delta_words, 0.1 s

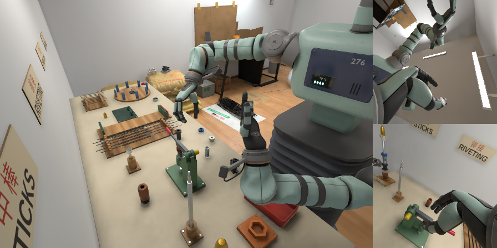R -2 331 564, 18 94 -29, -86 0 -51, 31, tips 13 17 104, 18 61 106, 4 61 105. L 126 197 399, -19 -98 -7, -17 10 -98, 19, tips 13 -17 104, 13 -61 105, 5 -36 62. Camera 578, -2 53 85, 100 4 0

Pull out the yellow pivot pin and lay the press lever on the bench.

R left 5 down 7 near 3 tipaway 0 close 1t500500500i500500500m500499500 L left 16 down 4 away 7 tipaway 7 cw 8 tipright 11 close 1t500500500i500500500m500500500
